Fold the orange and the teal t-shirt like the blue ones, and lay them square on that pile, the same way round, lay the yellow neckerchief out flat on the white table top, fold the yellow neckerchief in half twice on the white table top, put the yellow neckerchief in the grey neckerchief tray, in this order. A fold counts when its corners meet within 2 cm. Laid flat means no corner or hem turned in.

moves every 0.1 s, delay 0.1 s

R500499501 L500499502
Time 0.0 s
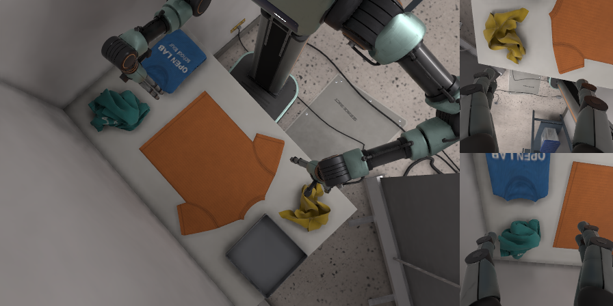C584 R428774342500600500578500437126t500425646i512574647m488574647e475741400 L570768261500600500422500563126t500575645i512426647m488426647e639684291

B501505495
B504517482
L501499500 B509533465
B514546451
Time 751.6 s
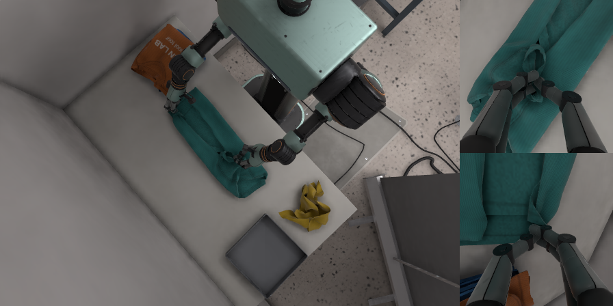C584 R446825330473587460451451427000t500498645i512497645m488505646e521751404 L513822280439579500529523593000t500505646i512496647m488494647e604745330

R500500500t500492499i500514501m500507499 L503500502t500505498i500494498m500494499
R500500500t500479500i500522501m500518500 L503501502t500519500i500480499m500482500
R500500500t500474501i500528502m500521501 L503501502t500523500i500478500m500479500
Rt500473502i500525504m500520501 L503500502t500520501i500480501
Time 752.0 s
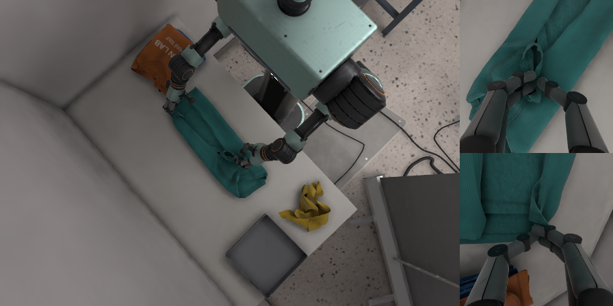C584 R445825330473587460451451427005t500489644i512507644m488514646e521751405 L513822281439579500529523593011t500514645i512487646m488485646e604745331

R501500500t500486501i500515502m500510501 L503499501t500510500i500490500m500491500
R500499501t500496500m500503500 L503499502t500503500m500497500
R500498501i500503500 L503499502
R500497500t500499501 L503498502
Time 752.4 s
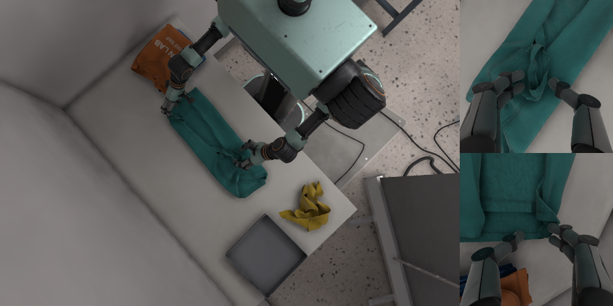C584 R445824330473587460451452427038t500472645i512526647m488528647e520751405 L514821281439579500529523593038t500528645i512473646m488473646e605744332

R500495500t500500501 L503496502
R500493500 L503494502
R501491500t500501500 L503491502
R501489500 L503489502
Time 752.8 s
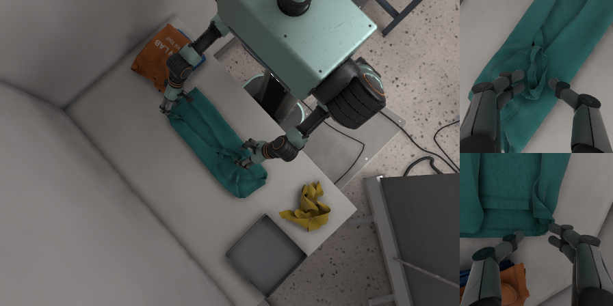C584 R444822331473587460451451427039t500471646i512527647m488527647e520751406 L514819282439579500529523593039t500528645i512473646m488473646e605743333

R501487500 L503487502
R501487501 L504487502
R501485500 L505485500
R501484500 L507485497
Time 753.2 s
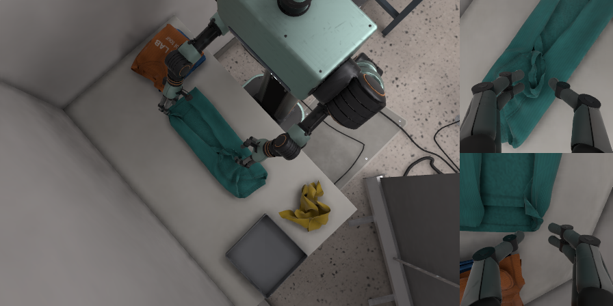C584 R444817331473587460451452427038t500472646i512527647m488527647e520751407 L515813283439579500529523593039t500528645i512473646m488473646e606741336

R502486499 L508487495
R502489499 L508490495
L505495497
hold
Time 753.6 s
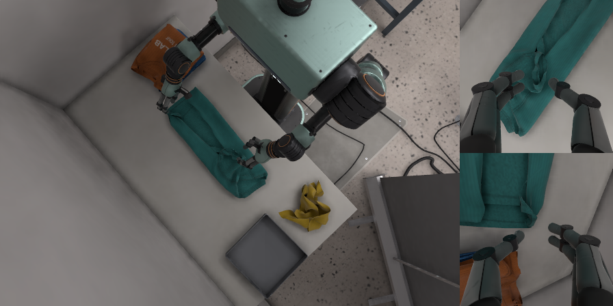C584 R444811331473587460451451427038t500472646i512527647m488527647e521750407 L517808282439579500529523593039t500528645i512473646m488473646e610740335

hold
hold
hold
hold
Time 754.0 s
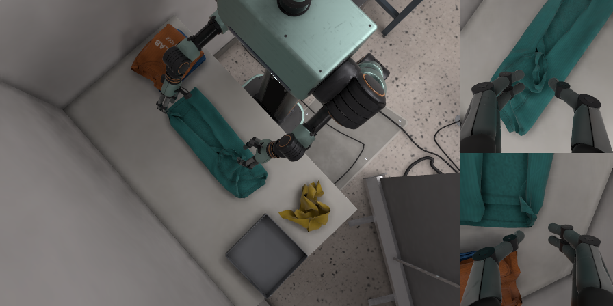C584 R444811331473587460451451427038t500472646i512527647m488527647e521750407 L517808282439579500529523593039t500528645i512473646m488473646e610740334

B500500501
B499496507
B498490520
B496482535
R501500502 B495475548
